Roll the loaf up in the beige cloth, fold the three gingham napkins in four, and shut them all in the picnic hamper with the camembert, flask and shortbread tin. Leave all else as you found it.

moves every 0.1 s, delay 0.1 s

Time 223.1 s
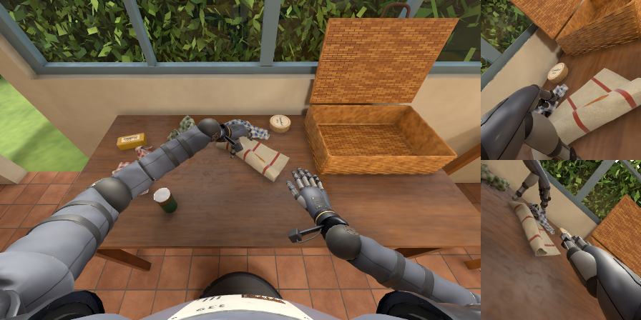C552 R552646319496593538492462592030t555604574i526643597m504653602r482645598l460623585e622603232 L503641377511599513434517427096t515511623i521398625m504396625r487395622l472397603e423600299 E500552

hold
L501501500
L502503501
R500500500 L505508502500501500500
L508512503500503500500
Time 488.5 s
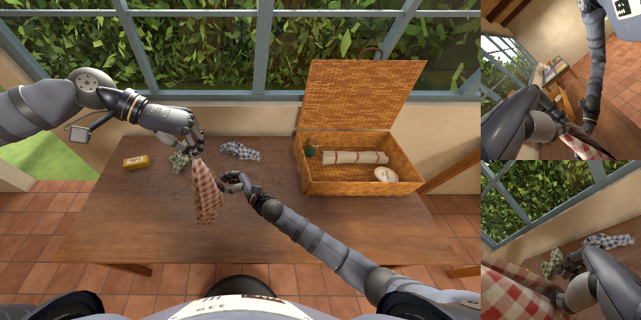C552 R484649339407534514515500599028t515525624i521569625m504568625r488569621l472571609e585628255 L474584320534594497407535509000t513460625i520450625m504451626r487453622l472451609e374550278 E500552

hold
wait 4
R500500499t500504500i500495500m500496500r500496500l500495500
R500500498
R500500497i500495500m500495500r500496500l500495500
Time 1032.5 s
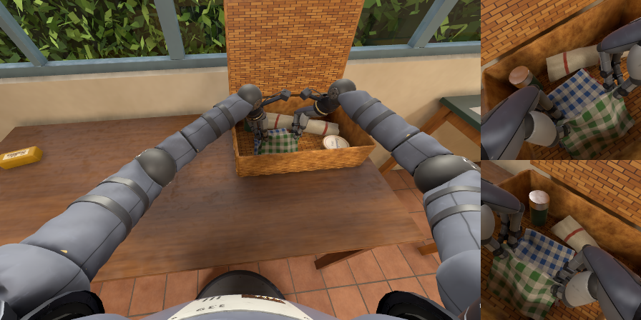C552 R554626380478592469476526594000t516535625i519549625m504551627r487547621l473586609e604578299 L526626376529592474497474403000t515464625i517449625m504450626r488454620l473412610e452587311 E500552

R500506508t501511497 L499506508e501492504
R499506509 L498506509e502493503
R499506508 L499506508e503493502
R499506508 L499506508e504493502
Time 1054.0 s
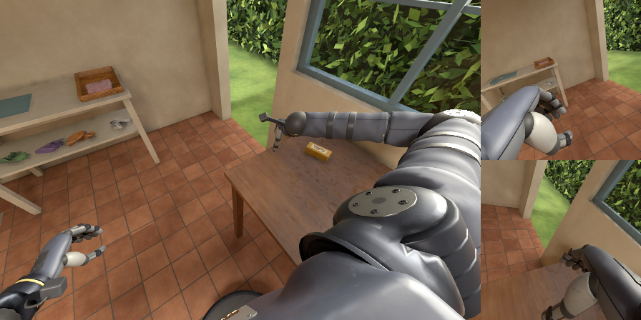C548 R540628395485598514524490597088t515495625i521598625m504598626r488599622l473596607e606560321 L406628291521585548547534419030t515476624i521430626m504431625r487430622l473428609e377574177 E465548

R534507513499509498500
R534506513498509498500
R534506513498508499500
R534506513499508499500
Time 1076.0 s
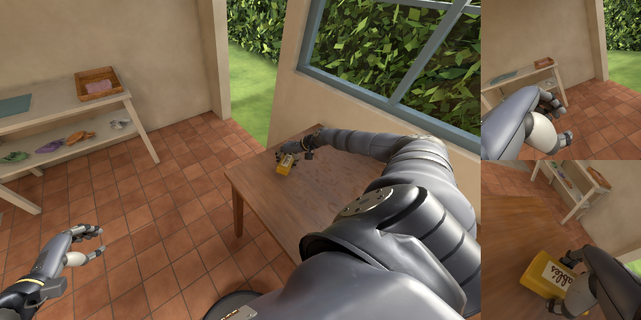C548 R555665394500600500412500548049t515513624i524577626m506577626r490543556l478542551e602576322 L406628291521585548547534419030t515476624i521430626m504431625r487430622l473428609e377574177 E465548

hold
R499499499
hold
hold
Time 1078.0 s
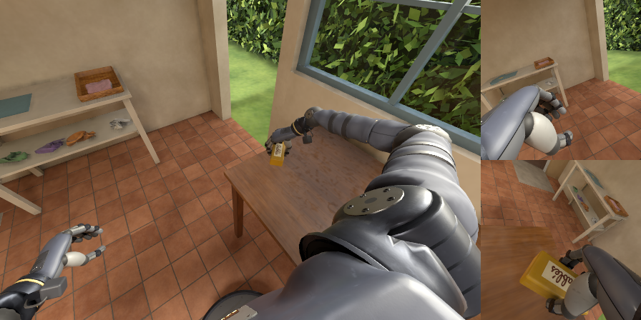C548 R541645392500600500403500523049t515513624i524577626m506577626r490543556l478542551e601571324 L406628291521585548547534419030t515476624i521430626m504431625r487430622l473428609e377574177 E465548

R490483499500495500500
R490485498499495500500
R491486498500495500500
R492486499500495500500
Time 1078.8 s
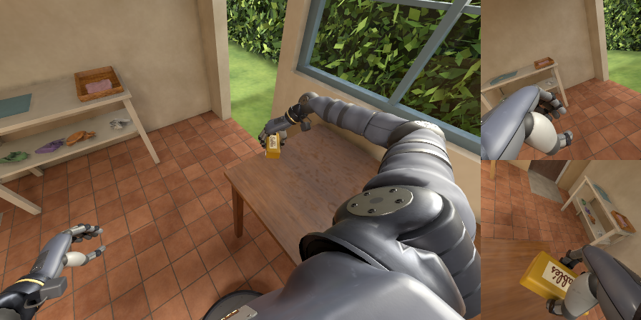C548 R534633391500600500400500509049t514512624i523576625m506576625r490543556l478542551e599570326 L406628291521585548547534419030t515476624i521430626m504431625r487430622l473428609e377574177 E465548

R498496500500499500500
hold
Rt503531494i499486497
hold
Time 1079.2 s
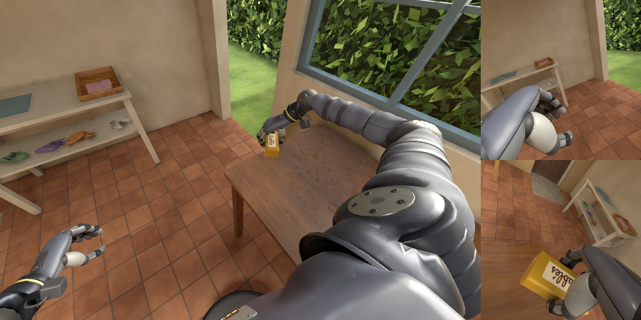C548 R532631391500600500400500507049t515512624i523576625m506576625r490543556l478542551e598571327 L406628291521585548547534419030t515476624i521430626m504431625r487430622l473428609e377574177 E465548

hold
B496500500
B489500500
B481500500
B474500500
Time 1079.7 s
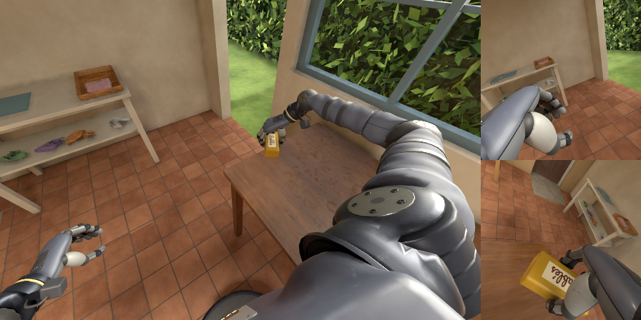C548 R533632390500600500400500507049t515512624i523576625m506576625r490543556l478542551e598571327 L406628291521585548547534419030t515476624i521430626m504431625r487430622l473428609e377574177 E465548

B466500499
B459500499
B453500500
B447500500
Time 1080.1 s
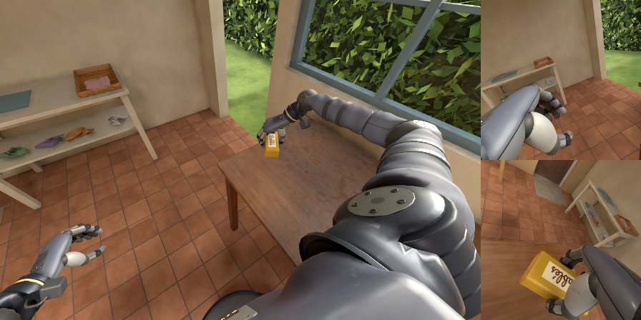C548 R533632391500600500400500507049t515512624i523576625m506576625r490543556l478542551e597571329 L406628291521585548547534419030t515476624i521430626m504431625r487430622l473428609e375574179 E465548

B442500500
B438500499
B434500499
B431500500
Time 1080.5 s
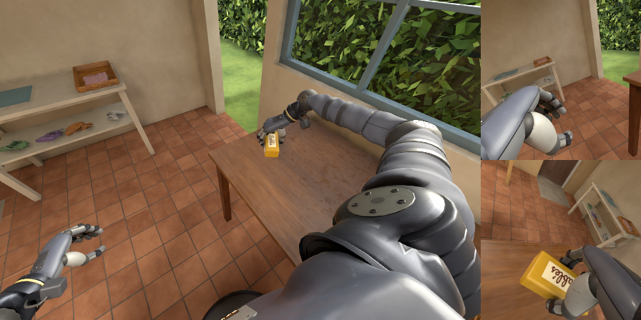C548 R532632391500600500400500507049t515512624i523576625m506576625r490543556l478542551e598571327 L406628291521585548547534419030t515476624i521430626m504431625r487430622l473428609e377574177 E465548

B429500500
B428500500
B427500499
B428500500
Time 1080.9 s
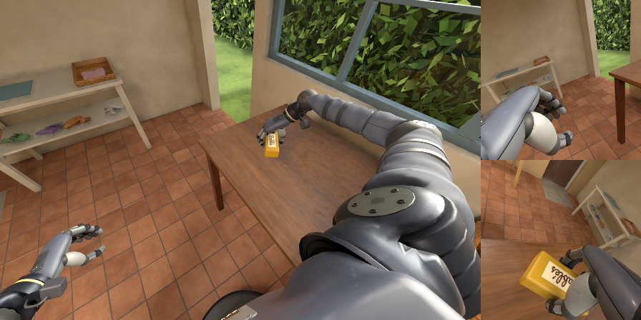C548 R532631391500600500400500507049t515512624i523576625m506576625r490543556l478542551e596571330 L406628291521585548547534419030t515476624i521430626m504431625r487430622l473428609e374574180 E465548

B430500500
B432500500
B435500499
B440500499
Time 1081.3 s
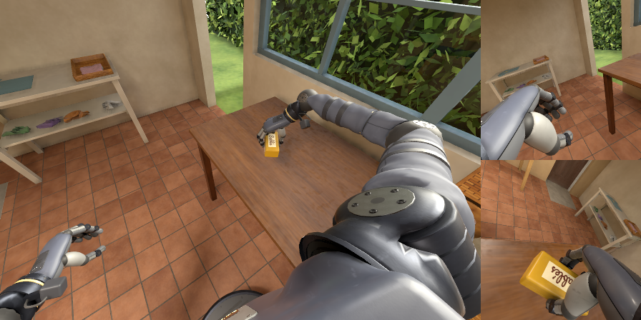C548 R532631391500600500400500507049t515512624i523576625m506576625r490543556l478542551e596571330 L406628291521585548547535419030t515476624i521430626m504431625r487430622l473428609e374574180 E465548

B445500500
B450500500
B456500500
B462500500
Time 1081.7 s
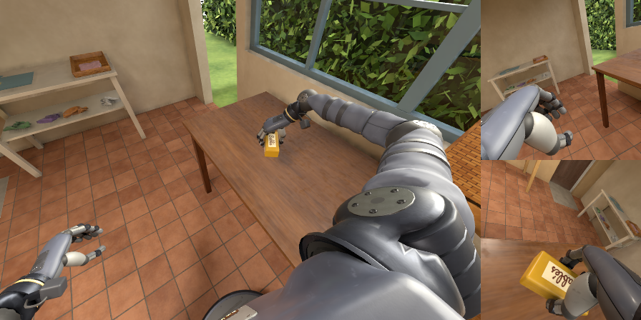C548 R532631391500600500400500507049t515512624i523576625m506576625r490543556l478542551e597571329 L406628291521585548547535419030t515476624i521430626m504431625r487430622l473428609e375574179 E465548

B469500500
B477500500
B485500500
B493500500
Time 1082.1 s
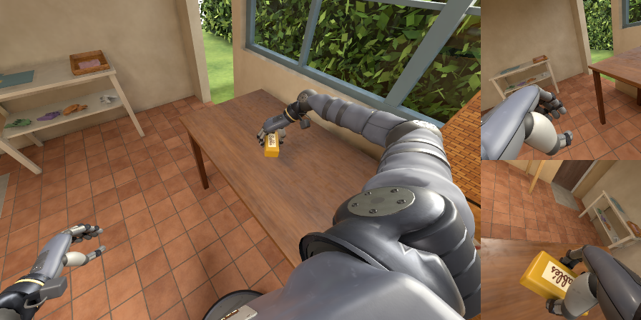C548 R532631391500600500400500507049t515512624i523576625m506576625r490543556l478542551e597571328 L406628292521585549547535419030t515476624i521430626m504431625r487430622l473428609e376574178 E465548

B499500498
B501500492
B502500484
B504500475
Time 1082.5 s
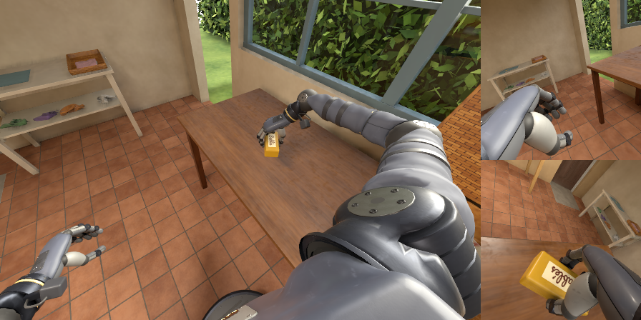C548 R533632391500600500400500507049t515512624i523576625m506576625r490543556l478542551e598571327 L406628291521585548547534419030t515476624i521430626m504431625r487430622l473428609e377574176 E465548

R502499499 B505500468
L501500501 B505500461
R501500500 B506500454
B507500448
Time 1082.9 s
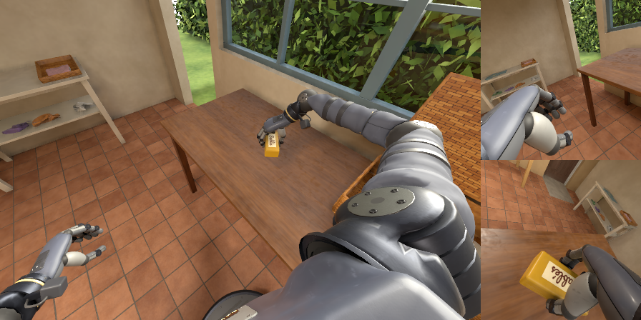C548 R533632391500600500400500507049t515512624i523576625m506576625r490543556l478542551e597571328 L406628291521585548547534419030t515476624i521430626m504431625r487430622l473428609e378574175 E465548

B508500442
R501499500 B509500436
B510500431
L500500501 B510499427
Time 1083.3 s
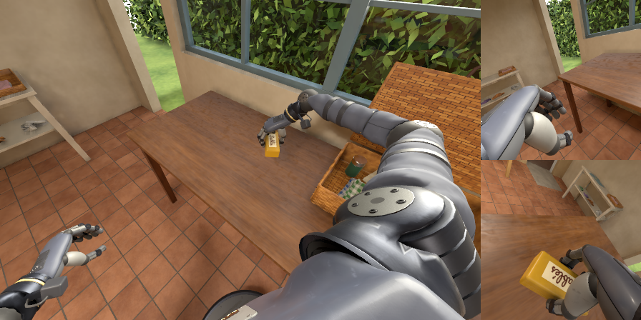C548 R533631391500600500400500507049t515512624i523576625m506576625r490543556l478542551e596570329 L406628292521585548547534419030t515476624i521430626m504431625r487430622l473428609e378574173 E465548

B511499423
R501499499 B511499420
B511499418
B511499417
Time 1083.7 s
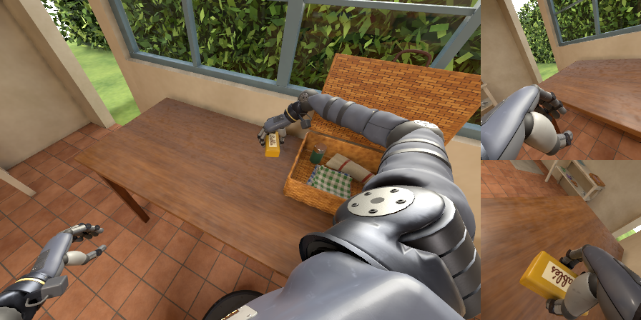C548 R533631391500600500400500507049t515512624i523576625m506576625r490543556l478542551e596570329 L406628292521585548547534419030t515476624i521430626m504431625r487430622l473428609e378574173 E465548

B512499416
B512499415
L501500500 B512499415
B511499417
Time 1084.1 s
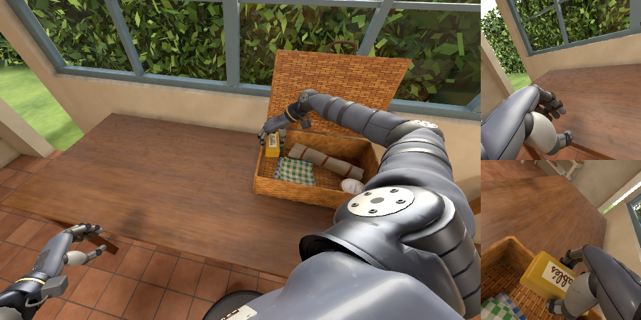C548 R533631391500600500400500507049t515512624i523576625m506576625r490543556l478542551e596570329 L406628292521585548547534419030t515476624i521430626m504431625r487430622l473428609e378574173 E465548

B511499420
L500499499 B511499422
B510499426
B510499430
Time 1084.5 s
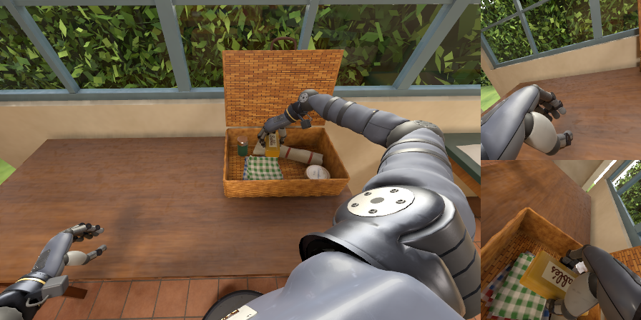C548 R533631391500600500400500507049t515512624i523576625m506576625r490543556l478542551e599570327 L407628292521585548547534419030t515476624i521430626m504431625r487430622l473428609e376574177 E465548

B509499435
L500500499 B508499440
B507499445
B507499452
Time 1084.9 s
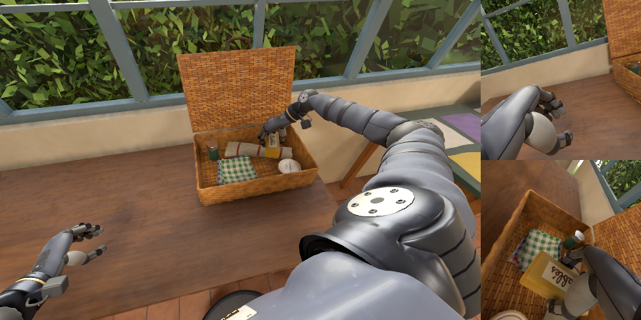C548 R533632391500600500400500507049t515512624i523576625m506576625r490543556l478542551e597570328 L406628292521585548547534419030t515476624i521430626m504431625r487430622l473428609e378574174 E465548

R499499500 B506500459
L499500499 B505500466
B504500472
R499498499 B503500480
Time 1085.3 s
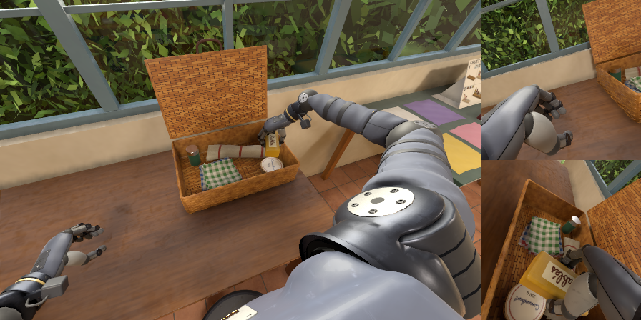C548 R533632391500600500400500507049t515512624i523576625m506576625r490543556l478542551e599570327 L406628292521585548547534419030t515476624i521430626m504431625r487430622l473428609e376574177 E465548

B501500488
R498499499 L499500498
R499499499
hold
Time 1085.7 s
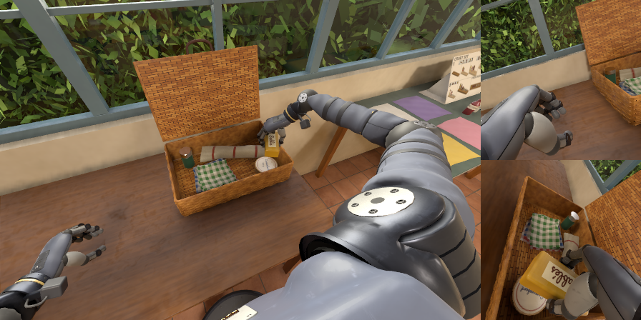C548 R532632391500600500400500507049t515512624i523576625m506576625r490543556l478542551e598571327 L406628291521585548547534419030t515476624i521430626m504431625r487430622l473428609e376574177 E465548

hold
hold
R499500500500499500500
R497500499
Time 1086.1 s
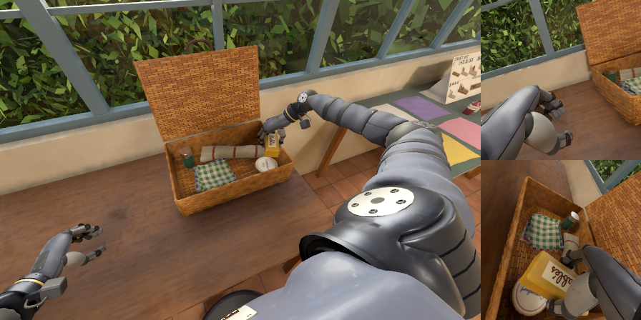C548 R533632391500600500400500507049t515512624i523576625m506576625r490543556l478542551e598571327 L406628291521585548547534419030t515476624i521430626m504431625r487430622l473428609e377574177 E465548

R492502499500496500500
R487504499500494500500
R483506499500492500500
R483506499500492500500
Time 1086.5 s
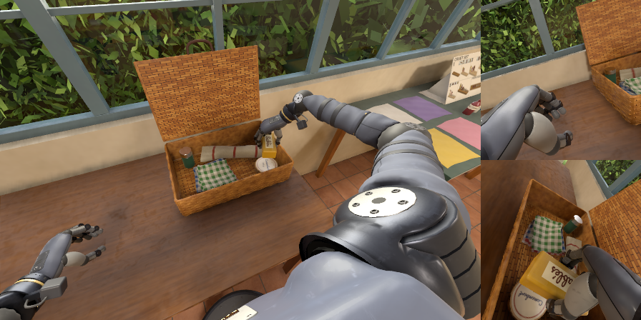C548 R529633391500600500400500500049t515512624i523576625m506576625r490543556l478542551e596573328 L406628291521585548547534419030t515476624i521430626m504431625r487430622l473428609e377574177 E465548

R483506498500491500500
R483506498500491500500
R483506498500491500500
R483506499500492500500
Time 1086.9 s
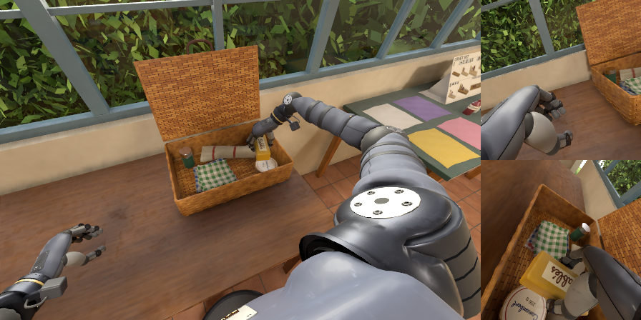C548 R522636390500600500401500488049t515512624i523576625m506576625r490543556l478542551e589578332 L406628291521585548547534419030t515476624i521430626m504431625r487430622l473428609e377574177 E465548

R482506499500492500500
R482506499500491500500
R483506498500491500500
R484507498501492500500
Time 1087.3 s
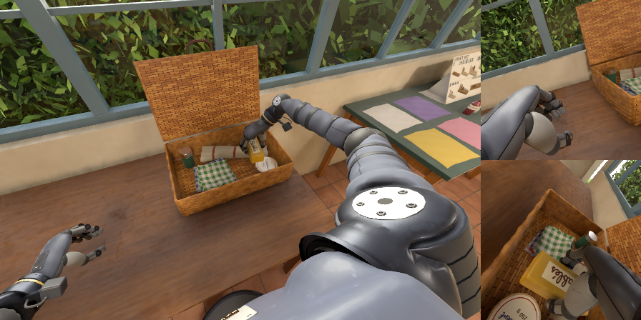C548 R514639389500600500403500476049t515512624i523576625m506576625r490543556l478542551e581582335 L406628291521585548547534419030t515476624i521430626m504431625r487430622l473428609e377574177 E465548

R486508499501493500500
R488510499500494500500
R492513499500496500500
R495515500500497500500
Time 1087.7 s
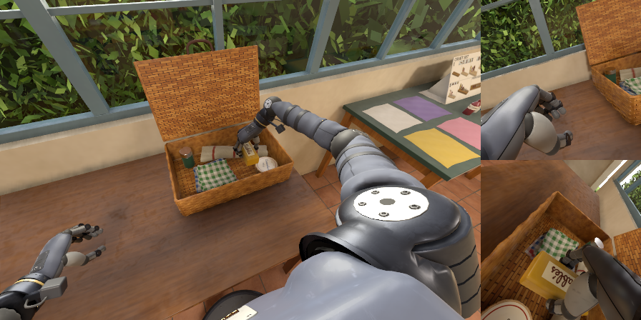C548 R508643389500600500406500465049t515512624i523576625m506576625r490543556l478542551e574585337 L406628291521585548547534419030t515476624i521430626m504431625r487430622l473428609e377574177 E465548

R497516500500498500500
R496516500500498500500
R496516500500498500500
R496515500500498500500
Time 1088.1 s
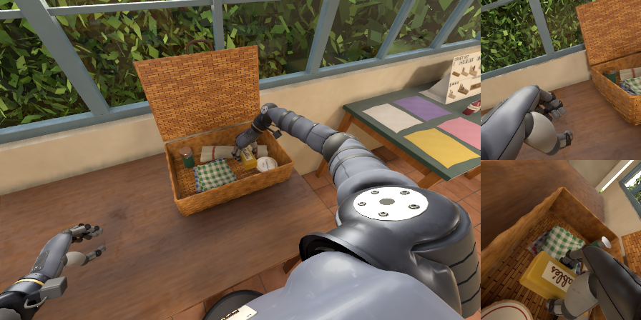C548 R506651389500600500408500461049t515512624i523576625m506576625r490543556l478542551e569588337 L406628291521585548547534419030t515476624i521430626m504431625r487430622l473428609e377574177 E465548

R497515500501498500500
R497513499501498500500
R498508500
R499503500
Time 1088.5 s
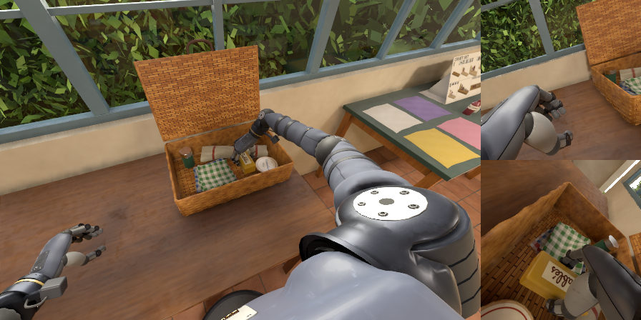C548 R505657389500600500409500459049t515512624i523576625m506576625r490543556l478542551e565590337 L406628291521585548547534419030t515476624i521430626m504431625r487430622l473428609e377574177 E465548

R500501500
hold
R500499500
hold
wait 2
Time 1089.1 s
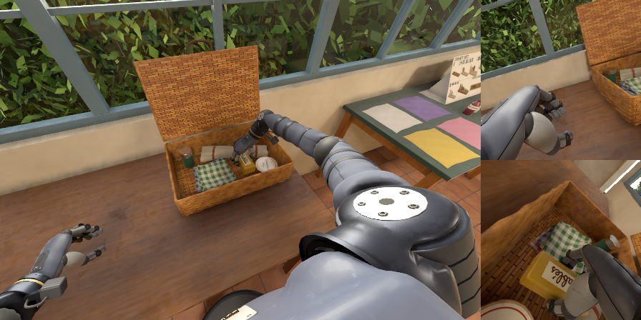C548 R505658389500600500409500459049t515512624i523576625m506576625r490543556l478542551e564591337 L406628291521585548547534419030t515476624i521430626m504431625r487430622l473428609e377574177 E465548

R501504499
R501509499
R501512499
R501512500
R500512500
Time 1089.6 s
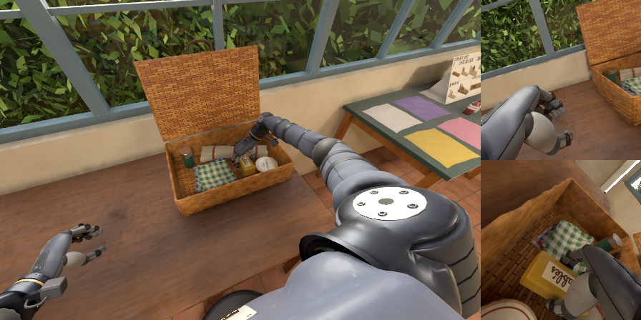C548 R505661389500600500409500459049t515512624i523576625m506576625r490543556l478542551e563592337 L406628291521585548547534419030t515476624i521430626m504431625r487430622l473428609e377574177 E465548

R500511500
R500509499
R500508499t504531493m499485495
R500506500
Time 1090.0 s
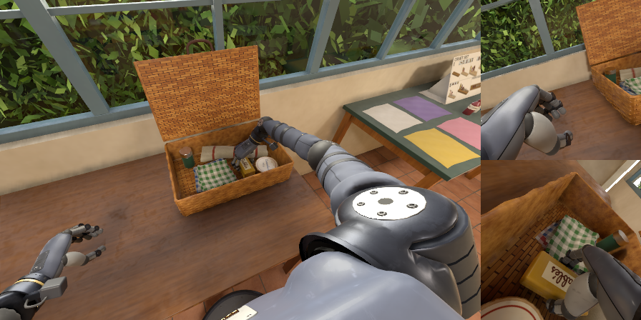C548 R505666389500600500409500459049t515512624i523576625m506576625r490543556l478542551e560594337 L406628291521585548547534419030t515476624i521430626m504431625r487430622l473428609e377574177 E465548

R500504500
R500503500
R500502500t501531494
R500501500
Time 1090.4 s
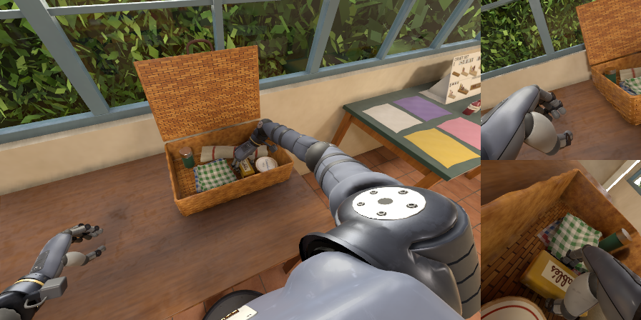C548 R505668389500600500409500459049t517512624i523577625m506576625r490543556l478542551e559595336 L406628291521585548547534419030t515476624i521430626m504431625r487430622l473428609e377574177 E465548

hold
hold
hold
R500500500t500516498i500493499m500493498
Rt501500500i500500501m500499500
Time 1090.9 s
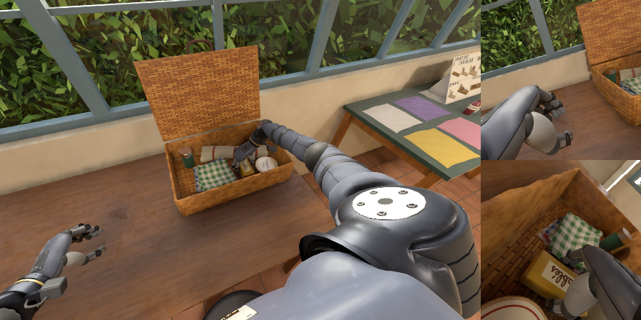C548 R505669389500600500409500459049t517512625i523576625m506576625r490543556l478542551e558595336 L406628291521585548547534419030t515476624i521430626m504431625r487430622l473428609e377574177 E465548

Rt500499500i500502500m500501500
Rt500498500i500503500m500503500
Rt500497500i500504500m500504500
Rt500495500i500506500m500507500r500499502l500499501
R500500499t499497500r500496503l501497503
